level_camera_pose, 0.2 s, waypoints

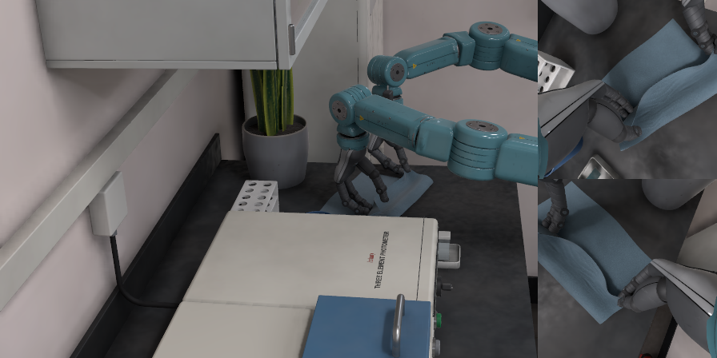R 250 846 1822, 55 74 -40, -70 66 26, 0, tips 14 40 125, 19 49 125, 4 48 126. L 168 836 1651, 56 79 -23, 70 -60 -38, 31, tips 15 -24 125, 21 -69 125, 4 -70 126. Camera 872, -2 42 91, 100 6 0
R563711705555574460430566526000t500500500i500500500m500500500 L542709663556579477570440462031t500500500i500500500m500500500

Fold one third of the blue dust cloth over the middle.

Rt503517494i500489495m501494497 L541705664549585481575448460031t500500499i500499500m500501500
